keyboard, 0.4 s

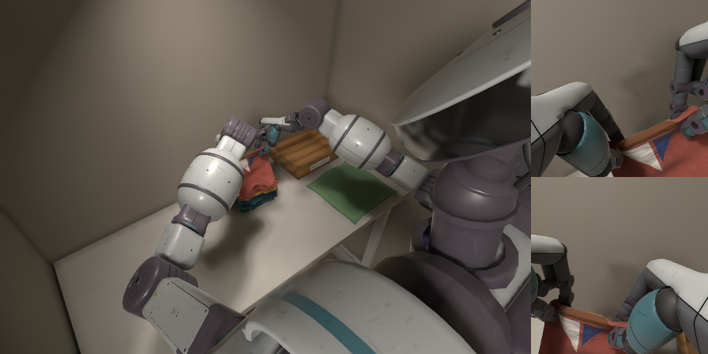R -33 736 940, -45 86 -23, -57 -8 82, 0, tips 22 43 153, 25 65 155, 9 56 79. L -122 736 877, 6 99 14, 59 8 -80, 0, tips 13 -51 151, 25 -69 155, 9 -56 78. Base. Camera 1701, -1 68 73, 100 2 0

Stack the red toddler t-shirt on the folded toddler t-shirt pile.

R> a10 f19 w14 i1 j1 L> a11 f19 w13 i1 j1
